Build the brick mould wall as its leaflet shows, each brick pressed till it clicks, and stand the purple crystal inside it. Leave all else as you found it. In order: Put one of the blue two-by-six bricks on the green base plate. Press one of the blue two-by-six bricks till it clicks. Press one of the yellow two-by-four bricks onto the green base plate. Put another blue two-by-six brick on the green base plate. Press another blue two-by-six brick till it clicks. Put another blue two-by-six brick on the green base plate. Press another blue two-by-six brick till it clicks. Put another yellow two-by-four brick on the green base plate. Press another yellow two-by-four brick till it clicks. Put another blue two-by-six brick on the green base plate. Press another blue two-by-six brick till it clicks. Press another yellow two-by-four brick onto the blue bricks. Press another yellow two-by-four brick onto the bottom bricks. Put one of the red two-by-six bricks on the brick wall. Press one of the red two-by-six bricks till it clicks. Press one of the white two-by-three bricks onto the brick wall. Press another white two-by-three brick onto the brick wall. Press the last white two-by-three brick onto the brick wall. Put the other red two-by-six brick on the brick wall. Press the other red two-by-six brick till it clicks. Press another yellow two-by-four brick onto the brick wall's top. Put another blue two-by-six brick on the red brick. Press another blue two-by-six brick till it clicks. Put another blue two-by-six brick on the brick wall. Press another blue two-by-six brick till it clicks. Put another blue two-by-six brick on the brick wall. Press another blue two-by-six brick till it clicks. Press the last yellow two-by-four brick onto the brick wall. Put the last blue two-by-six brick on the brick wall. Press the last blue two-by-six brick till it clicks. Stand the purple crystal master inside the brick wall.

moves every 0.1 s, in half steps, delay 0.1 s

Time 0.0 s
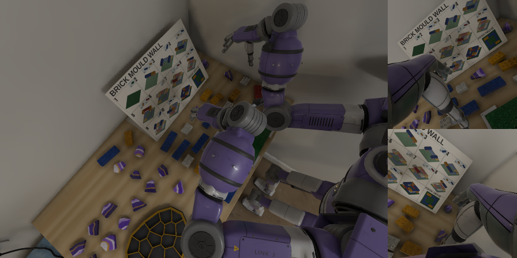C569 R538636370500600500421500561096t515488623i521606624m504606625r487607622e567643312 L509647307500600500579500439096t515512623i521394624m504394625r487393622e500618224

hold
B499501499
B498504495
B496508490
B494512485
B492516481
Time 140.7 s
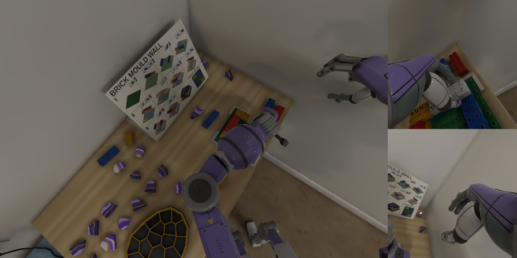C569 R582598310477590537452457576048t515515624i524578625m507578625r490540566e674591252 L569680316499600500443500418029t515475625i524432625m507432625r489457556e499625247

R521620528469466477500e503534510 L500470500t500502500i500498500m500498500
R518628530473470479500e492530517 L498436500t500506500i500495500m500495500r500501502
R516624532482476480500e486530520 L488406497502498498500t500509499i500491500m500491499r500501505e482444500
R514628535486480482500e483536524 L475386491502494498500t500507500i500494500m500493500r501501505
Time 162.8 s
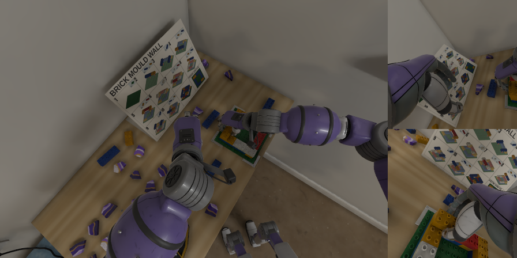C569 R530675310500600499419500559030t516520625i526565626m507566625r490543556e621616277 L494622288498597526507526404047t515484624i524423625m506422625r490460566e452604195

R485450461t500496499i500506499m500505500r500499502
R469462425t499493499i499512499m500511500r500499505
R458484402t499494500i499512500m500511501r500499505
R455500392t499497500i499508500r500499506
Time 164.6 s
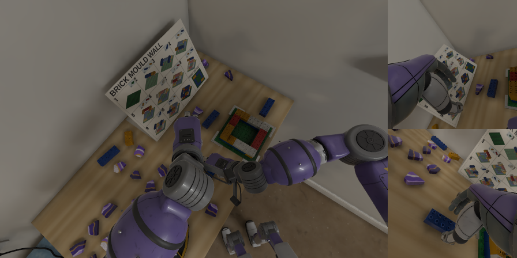C569 R513680270500600500419500559049t515515624i524579625m507578626r490540566e605617275 L494622288498597526507526404047t515484624i524423625m506422625r490460566e452604195

R498532500t500505500i500495500m500494500
R498526500t500504500i500495500m500494500e494510497
R500516500t500504500i500495500m500494500
R500508500t500504500i500495500m500494500
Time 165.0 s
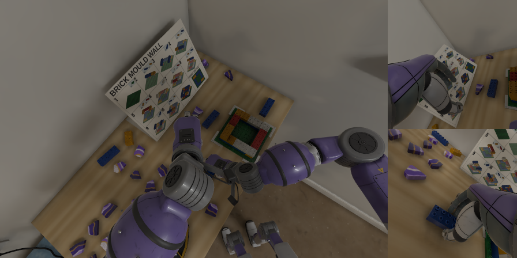C569 R513686270500600500420500559034t515521624i524571626m506569626r490540566e604621275 L494622288498597526507526404047t515484624i524423625m506422625r490460566e452603195

Rt500504500i500494500m500494500
Rt499499500i500495500m500499500
Ri500494500
Rt500508499i500497499m500495498
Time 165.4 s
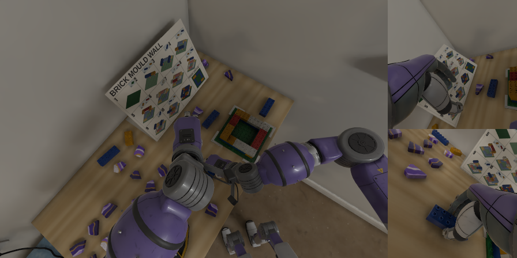C569 R513687270500600500420500559030t515521625i524566626m506566626r490540566e604621275 L494622288498597526507526404047t515484624i524423625m506422625r490460566e452603195

Rt502524494i499492497m500488495r500500498
Rt504536488i498486495m499483493r500500497
R500496500t504537486i497483494m499482492
R500472500t504537486i497482494m499481492r500500497
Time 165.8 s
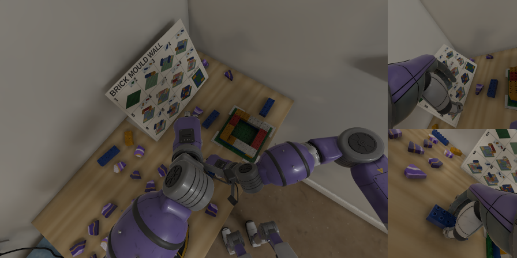C569 R513687270500600500420500559026t515524624i524565625m506565625r490541563e604621275 L494622288498597526507526404047t515484624i524423625m506422625r490460566e452603195

R502446504r500500497
R510426521
R523420546m498481491r500501497e533444508
R534430571500498498500
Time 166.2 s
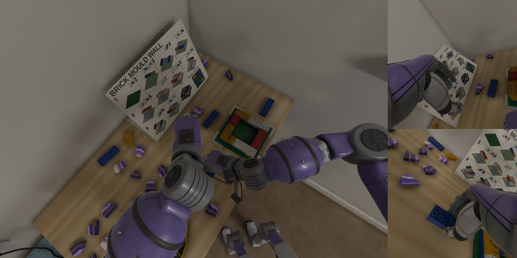C569 R514675273500600500420500559025t515524624i523565625m507564626r490541560e606615275 L494622288498597526507526404047t515484624i524423625m506422625r490460566e452603195

R545446589
R550460605t504537485r500501498
R552474605500498500500
R553484607
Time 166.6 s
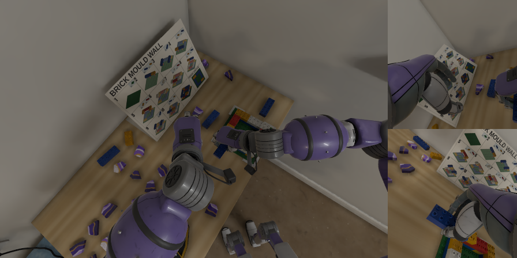C569 R524664293500600500419500559025t515524624i523565625m505564625r490542557e617608277 L494622288498597526507526404047t515484624i524423625m506422625r490460566e452604195

R553490607e532502500
R552500605500498500500e524506499
R552510605e512514501
R544526587
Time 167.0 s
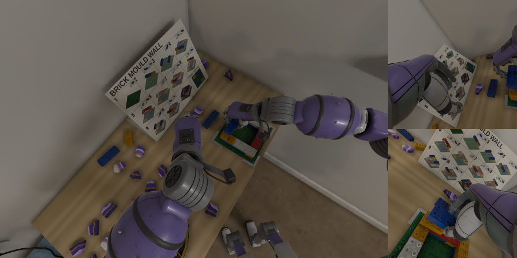C569 R536663318500600499418500557025t516524624i523565625m505564625r490542557e626609277 L494622288498597526507526404047t515484624i524423625m506422625r490460566e452603195

R532542565
R516546534
R505544511
R500530500
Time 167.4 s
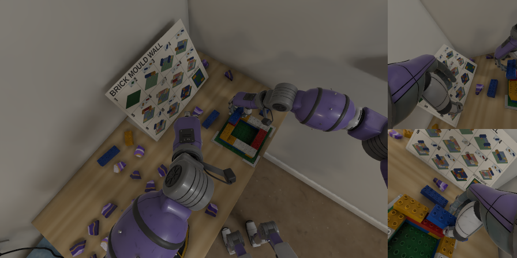C569 R541672327500600499418501557025t516524624i523565625m505564625r490542557e625616277 L494622288498597526507526404047t515484624i524423625m506422625r490460566e452604195

hold
hold
hold
R500500496500494500500t502536485r500501499
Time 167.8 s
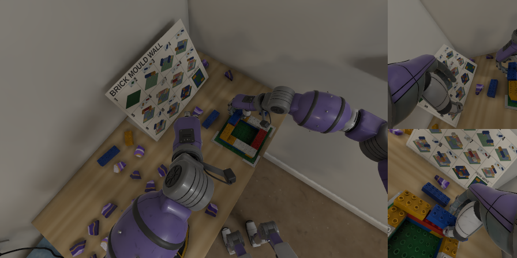C569 R541673327500600500418500557025t516524624i523565625m505564625r490542557e625616277 L494622288498597526507526404047t515484624i524423625m506422625r490460566e452604195

R499502492502488500500
R499506494500490500500
hold
R498506500
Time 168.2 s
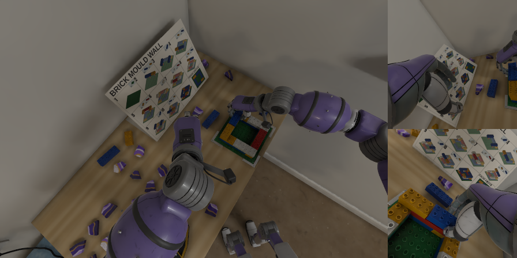C569 R541674326500600500415500552025t515524624i523565625m505564625r490543556e625617277 L494622288498597526507526404047t515484624i524423625m506422625r490460566e452604195

R500506500
R502514498
R504518500500500498500
R502512500
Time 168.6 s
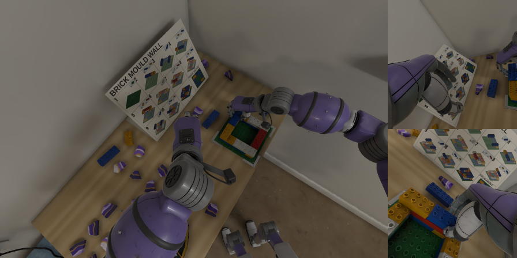C569 R540675326500600500415500552025t515525624i523565625m505564625r490543556e625618277 L494622288498597526507526404047t515484624i524423625m506422625r490460566e452604195

R502506500
R502506500500500500500
hold
R502506500
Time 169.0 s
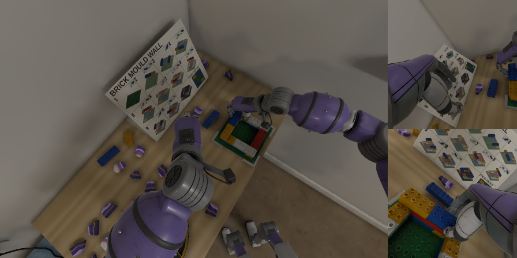C569 R540675326500600500415500552025t515525624i523565625m505564625r490543556e625618277 L494622288498597526507526404047t515484624i524423625m506422625r490460566e452604195

hold
Rt502528491i499486495m500486494
R500502500t500510498i500495499m500495498
R500498500t499500500i500501500m500501500
Rt499499500m500501500
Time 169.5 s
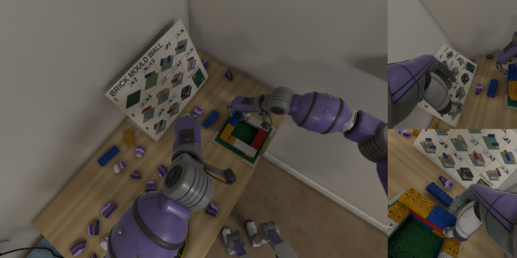C569 R541675326500600500415500552027t515523624i523566626m505565626r490543556e625618277 L494622288498597526507526404047t515484624i524423625m506422625r490460566e452604195

R500496500t500499500i500502500m500502500
R500482500t500499500i500502500m500502500e504484500
R502468500t500496500i500505500m500506500r500499502
R509470493500502500500t500495500i500506500m501507500r500499505
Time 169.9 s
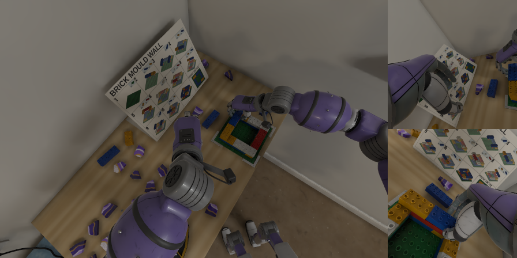C569 R541671326500600500415500552033t515521624i523569626m505569626r490543556e626615277 L494622288498597526507526404047t515484624i524423625m506422625r490460566e452604195

R517482488500506500500t500498500r500499505
R526494483500508500500r500499505
R530502480498506500500t500502500r500499505
R520508486498504500500r500499504
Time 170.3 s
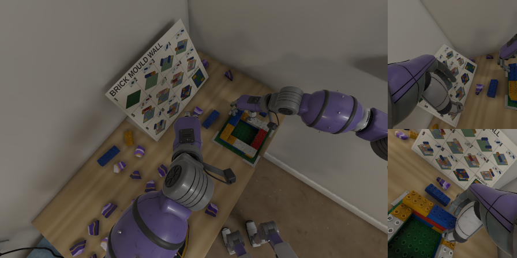C569 R545669323500600500417500556041t515518624i523574626m506574626r490542562e630613276 L494622288498597526507526404047t515484624i524423625m506422625r490460566e452604195

R507514495r500499503
R502524500498500496500
R504534500497500494500
R508544497495500493500
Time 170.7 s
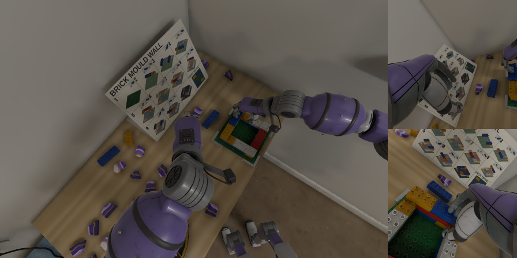C569 R546671322501600500417501556038t515520624i523573625m506573625r490540566e633614276 L494622288498597526507526404047t515484624i524423625m506422625r490460566e452604195

R510552497493500491500i501502500m501501501
R510554497m501502502
Ri501503501
Ri501505501
